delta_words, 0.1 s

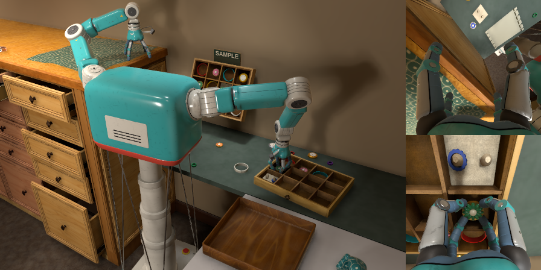R 336 983 1386, -1 100 -1, -8 1 100, 34, tips 0 -24 123, 23 0 123, 0 23 123, -24 0 122. L -340 560 1795, 0 100 0, 90 0 -43, 126, tips 0 73 123, 73 0 123, 0 -73 123, -73 0 123. Base. Camera 1021, -1 50 87, 100 2 0

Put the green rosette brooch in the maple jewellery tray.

R down 5 away 1 tipaway 0 close 15t500509497i486500495m500487495r514500495 L right 0 B500500500
